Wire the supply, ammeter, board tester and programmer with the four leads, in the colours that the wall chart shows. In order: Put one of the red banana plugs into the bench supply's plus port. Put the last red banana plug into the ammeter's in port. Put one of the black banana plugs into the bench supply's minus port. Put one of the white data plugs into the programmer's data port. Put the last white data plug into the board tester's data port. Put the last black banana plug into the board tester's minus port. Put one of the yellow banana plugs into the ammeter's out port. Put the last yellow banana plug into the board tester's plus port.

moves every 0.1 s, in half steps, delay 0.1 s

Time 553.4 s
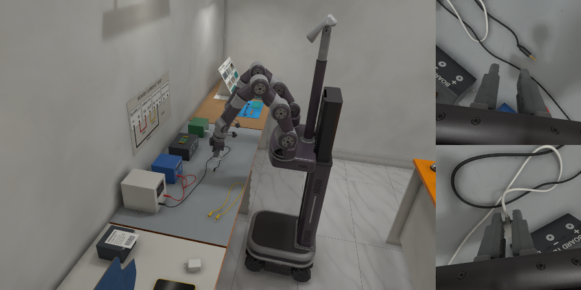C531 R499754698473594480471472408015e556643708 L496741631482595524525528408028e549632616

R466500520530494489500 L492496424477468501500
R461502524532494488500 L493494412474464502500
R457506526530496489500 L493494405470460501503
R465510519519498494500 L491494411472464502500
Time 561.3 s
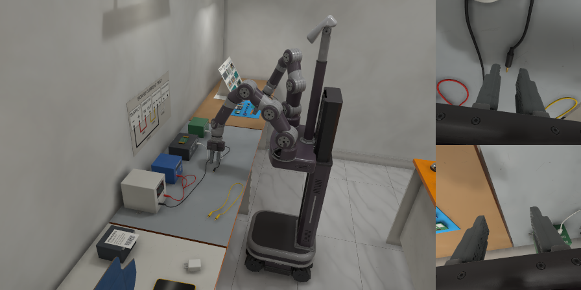C531 R565732761459590511475500403060e607624717 L497758638493596473597500474025e536646637

hold
hold
R501498498 L500498497
hold
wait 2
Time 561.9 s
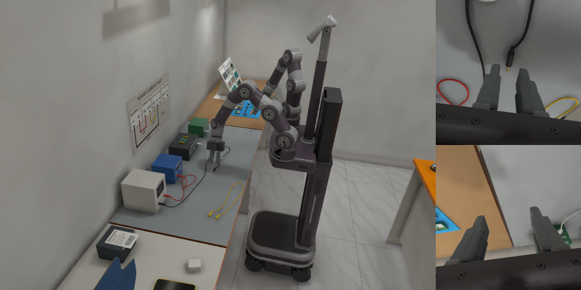C531 R565732761459591511475500403060e607624717 L497758638493596473597500474025e536646637

L502514497
L504532498
L503538500
L503536500502498501500
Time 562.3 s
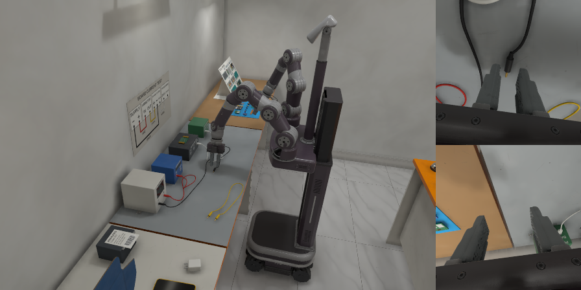C531 R565732761459591511475500403060e607624717 L497763638493596473597499474025e534650638

L504528498
L501518498
hold
L501502498
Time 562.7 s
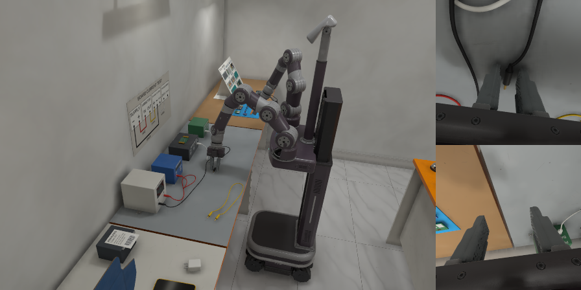C531 R565732761459590511475500403060e607624717 L497768637493596474597500475024e532652639

hold
hold
L501502498500500500475
hold
hold
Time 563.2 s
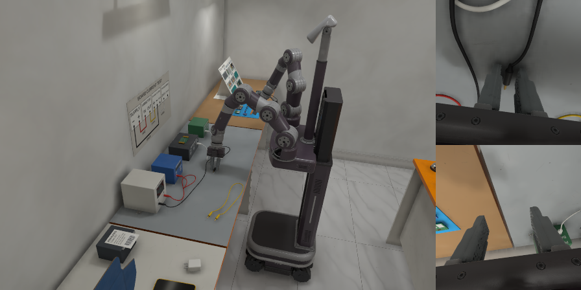C531 R565732761459590511475500403060e607624717 L497768638493596474597500475009e532652639

hold
L503490500
L503468500
L497448505500510500500
R502498497 L492436514500528500500
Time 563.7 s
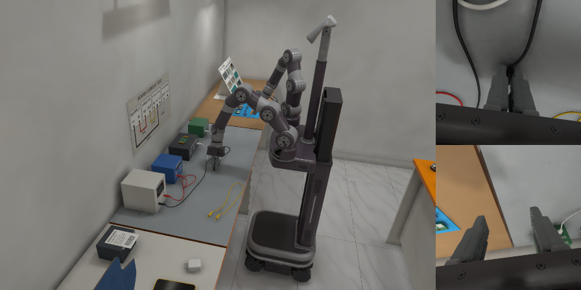C531 R565732761459591511475500403060e607624717 L496761638492596474596500472009e535648638

L486444524498540499500
L482464529498548499500
L480482532500552500500
L479492534502552501500
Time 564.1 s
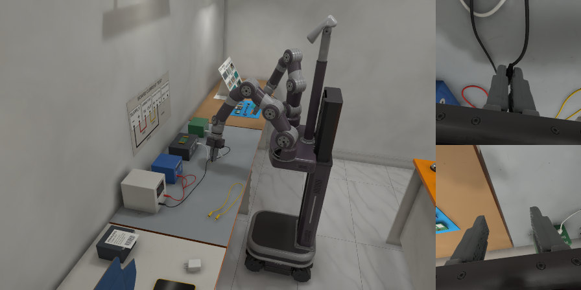C531 R565732760459591511475500403060e607624717 L493753644485596477583500444009e540643639

L480496532500552500500
L482498533500554500500
L483498535503554500500
L483498535503552500500
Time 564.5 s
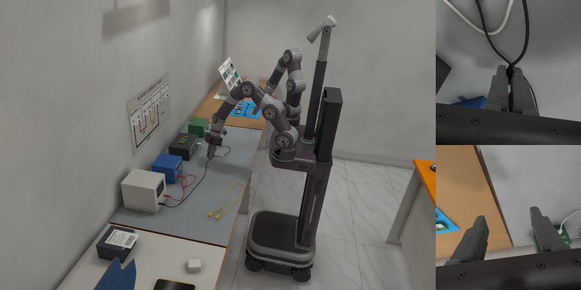C531 R565732760459591511475500403060e607624717 L489753651477596485553500415009e540644640

L482498533500552500500
L482500533500552500500
L482500533500554500500
L482500533500552500500
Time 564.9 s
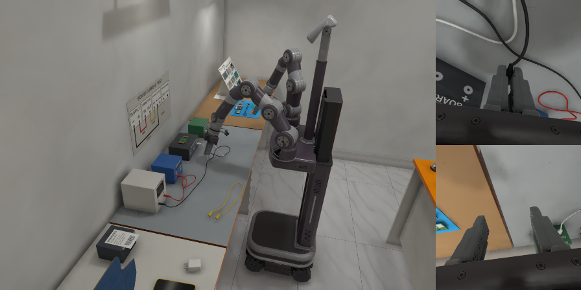C531 R565732760459591511475500403060e607624717 L484753660473596495516500401009e539645641

L480502532503548500500
L479504530503544500500
L478506524500534500500
L478510514500518500500
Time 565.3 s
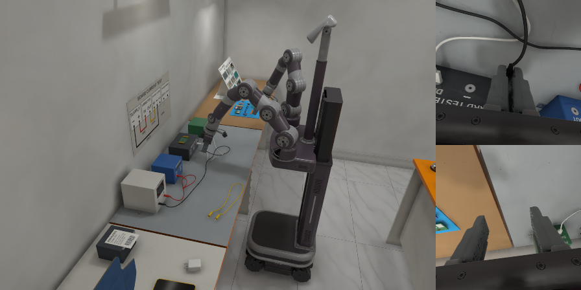C531 R565732760459591511475500403060e607624717 L479754667474596506478500402009e535648642

L485510507502508501500
L493504503
hold
hold
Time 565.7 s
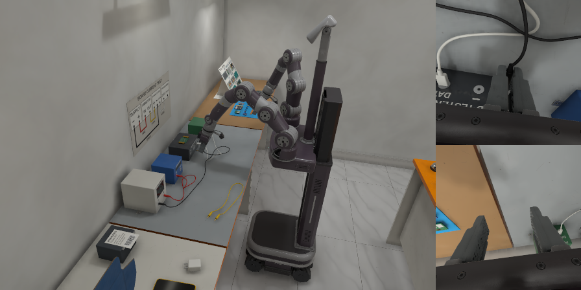C531 R565732760459591511475500403060e607624717 L477755669474596507475500403009e533650643

hold
L501504516
L502510533
L501512544
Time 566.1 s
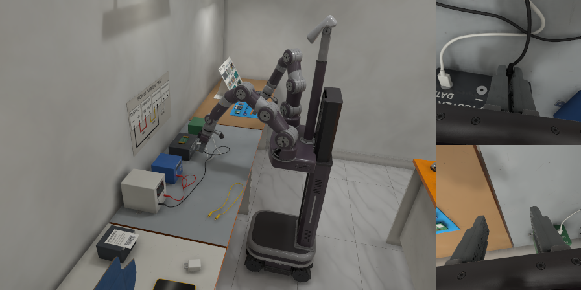C531 R565732760459591511475500403060e607624717 L477757672474596507475500403009e533652645

L498512548
L492508533
L485502519
L484500509
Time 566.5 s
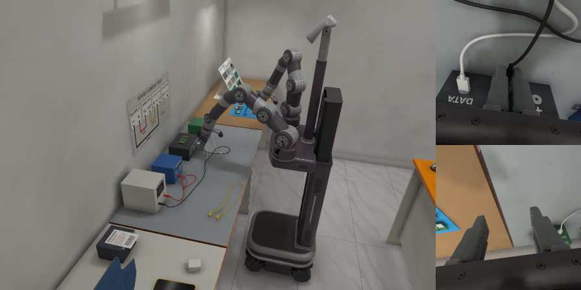C531 R565732760459591511475500403060e607624717 L474759681474596507475500403009e532656649

L489498502
L490498500
L490498500
L490498500
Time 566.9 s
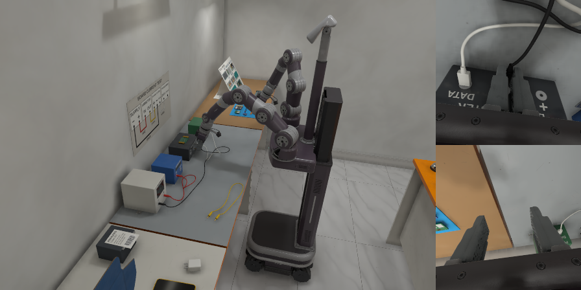C531 R565732760459590511475500403060e607624717 L472759681474596507475500403009e531658650

L487498501
hold
L496500499
hold
